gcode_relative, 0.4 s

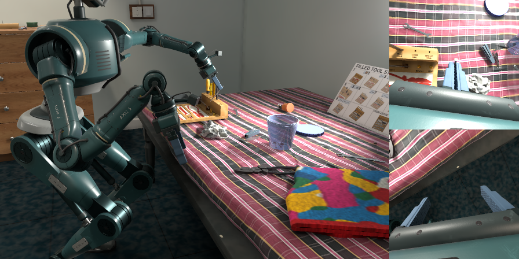R 454 -316 178, 34 0 -94, 22 -97 8, 110. L 479 444 191, 51 18 -84, 35 -94 1, 3. Base. Camera 643 -1199 575, -16 93 -34, 99 17 0

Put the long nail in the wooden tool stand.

T2 G91 G1 X0.0 Y0.0 Z0.0 A0.0 B0.0 C0.0 S0.2
M100 (base) 0.7 1.2 7.8
